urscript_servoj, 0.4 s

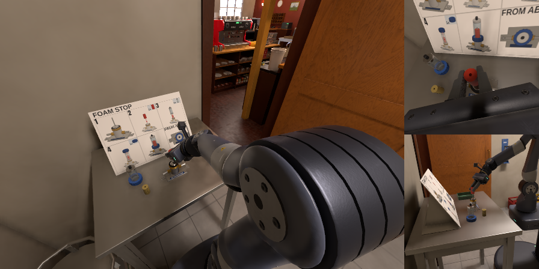R joints 8 2 117 -118 -34 -84, 467 51 130, 66 40 -64, 51 -86 -1, 23. Torso joints 403. Camera 18 117 580, 70 -33 -63, -43 -91 0
servoj([0.1435, 0.0385, 2.0450, -2.0605, -0.5854, -1.4681])
rq_move(202)
set_torso([0.403])

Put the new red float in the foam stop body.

servoj([0.1432, 0.0594, 2.0623, -2.0070, -0.5693, -1.5311])
rq_move(254)
